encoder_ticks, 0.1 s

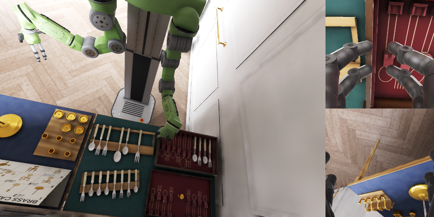R joints 76 -22 74 75 125 142 -13, 188 -620 260, 8 -30 -95, 49 84 -23, 126, tips 18 -74 147, 18 74 147, -18 74 147, -18 -74 147. L joints 16 -7 34 85 124 143 24, 451 301 92, 1 0 -100, -11 99 0, 19, tips 18 18 147, 18 -18 146, -18 -17 146, -18 17 146. Torso joints 743. Base. Camera 767 127 1100, -46 11 -88, -20 95 22
2911,1803,2895,2902,3468,3663,1904,126,18,-74,147,18,74,147,-18,74,147,-18,-74,147,2227,1963,2431,3013,3453,3678,2322,19,18,18,147,18,-18,146,-18,-17,146,-18,17,146,743,0,0,2048

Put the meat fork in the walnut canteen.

2912,1803,2895,2902,3468,3663,1903,126,18,-74,147,18,74,147,-18,74,147,-18,-74,147,2138,1966,2404,3032,3462,3673,2418,19,18,18,147,18,-17,146,-18,-18,146,-18,17,147,743,0,0,2048
